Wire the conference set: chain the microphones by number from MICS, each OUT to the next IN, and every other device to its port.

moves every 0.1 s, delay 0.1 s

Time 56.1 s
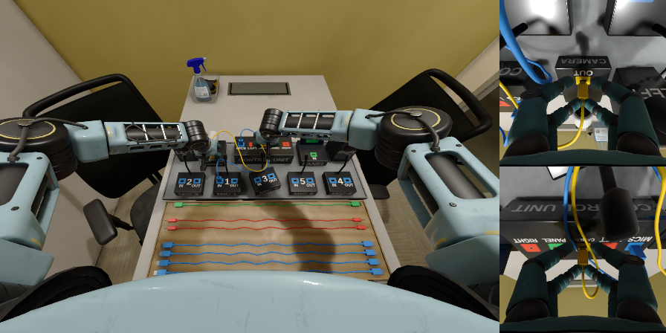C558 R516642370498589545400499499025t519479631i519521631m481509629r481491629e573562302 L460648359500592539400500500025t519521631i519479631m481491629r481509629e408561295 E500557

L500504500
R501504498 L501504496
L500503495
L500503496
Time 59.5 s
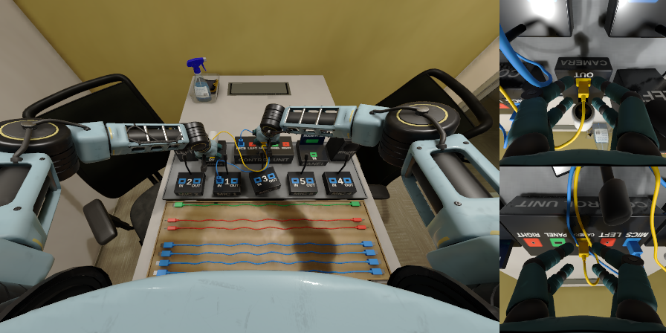C558 R516637370497590543400499496023t519480631i519520631m481523632r481477632e574558302 L460649359500592539400500500024t519520631i519480631m481477632r481523632e408561295 E500557

R521452483484484497500 L498459500494506500500
R528459475481481496500 L497452498490510501500
R537471467479479495500 L494450492485514502500
R543481461479479494500 L491452485481519503500
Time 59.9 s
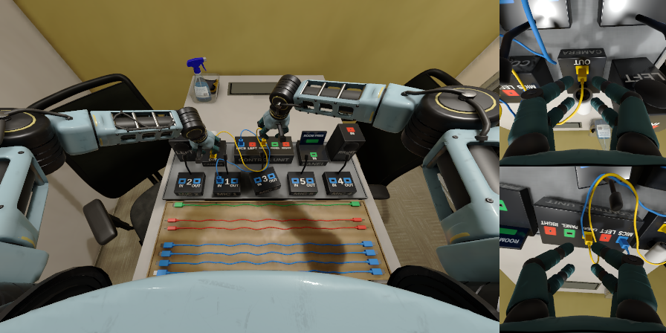C558 R522622365495596528402500481023t519480631i519520631m481520632r481480631e581550300 L459638360502594534400500506024t519520631i519480631m481480632r481520631e406555294 E500557

R548489457479479493500 L487460475478522504500
R550493455479478491500 L484469466477524506500
R551496454479478490500 L481480458476525508500
R551497453479478488500 L478489453476525509500e498490498
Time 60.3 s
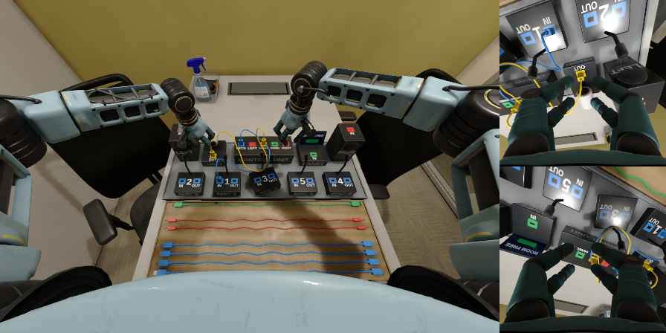C558 R536617352498600505409501458023t519480631i519520631m481520631r481480631e591547296 L455624353502599512404499528024t519520631i519480631m481480632r481520631e403549292 E500557

R551499453480478487500e517493489 L477496450476525511500
R550499453481478485500e516494489 L477499449477524513500
R550502452482478484500e515495489 L477502448478524515500
R550504452483478483500 L478505448479524516500
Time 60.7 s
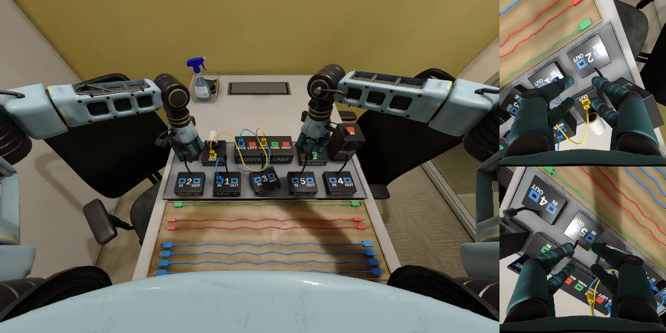C558 R553616337513598485423501437023t519480631i519520631m481520631r481480631e599545291 L448621337490599487416499554024t519520631i519480631m481480632r481520631e401545291 E500557

R549507452483478482500 L479509449480525518500
R549511452484477480500 L480512450482525519500
R547516453486477479500 L481517451483525520500
R546521454487477478500 L483522452485525521500
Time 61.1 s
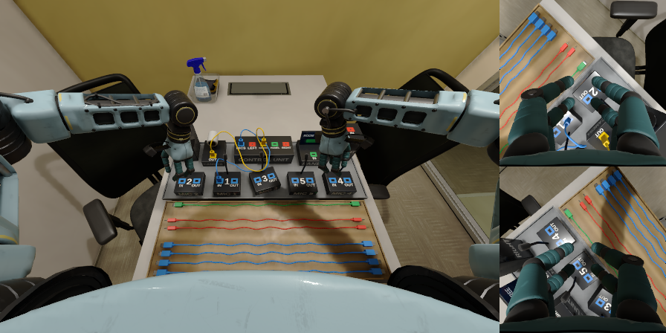C558 R569618321537589474441501419023t519480631i519520631m481520631r481480631e604545287 L440623320467590472434499575024t519520631i519480631m481480632r481520631e402546292 E500557

R543528455489477478500 L485528455486525522500
R539535458490477477500 L487533459488524523500
R534543462492477477500 L490538464490524523500
R528549466493477477500e481527516 L493542469492524523500
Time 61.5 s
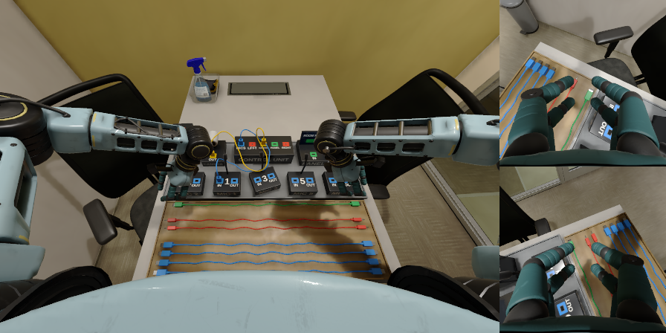C558 R584626307563574477464501407023t519480631i519520631m481520631r481480631e607548285 L434632306439574472458499591024t519520631i519480631m481480632r481520631e408550296 E500557

R520553473495477478500e471534521 L497542476494523522500
R513552479497479480500e465539521 L499541482495521520500
R507546485498482483500 L501535488497517516500
R504537490499486487500 L501528492498513512500
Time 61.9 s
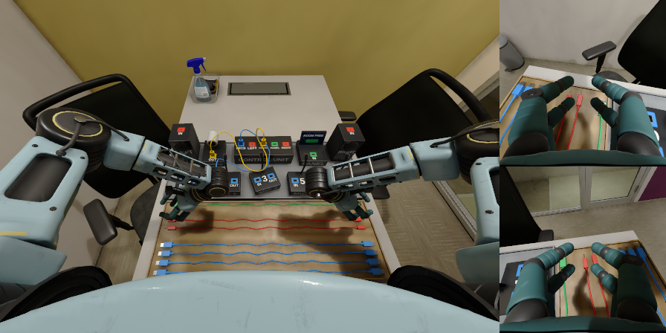C558 R593642298584553491489501401023t519480631i519520631m481520631r481480631e599559291 L432645298416553486483499599024t519520631i519480631m481480632r481520631e423563301 E500557

R502526494500491492500 L500519495499508507500
R501516496500495496500 L498512497500505504500
R501509498
R501504498500499499500 L498504499
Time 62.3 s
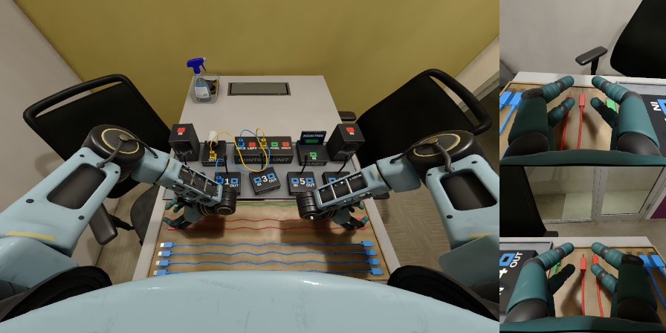C558 R594653296590543501501500400023t519480631i519520631m481520631r481480631e591569293 L432653296410543495495500600024t519520631i519480631m481480632r481520631e431571300 E500557

R501502499
L499501499
hold
hold
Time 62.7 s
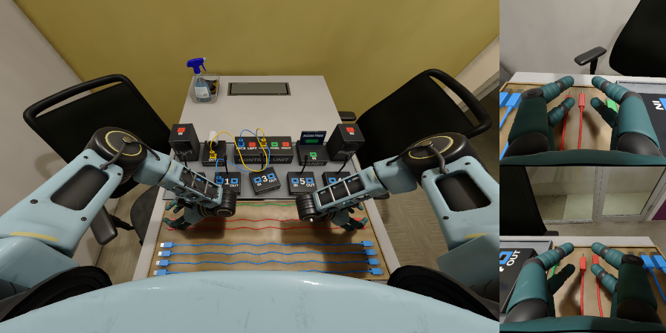C558 R595654296591542502502500400023t519480631i519520631m481520631r481480631e590570293 L431654296409542496496500600024t519520631i519480631m481480632r481520631e432572300 E500557

hold
hold
L499500499
R499499500
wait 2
R500504499t500505500i500495500m500494500r500506500 L501505499t500495500i500504500m500506500r500494500
R500509499500501500500 L504511499500501500500
R501515500t500505500i500495500m500494500r500506500 L506517498500502500500t500495500i500504500m500506500r500494500
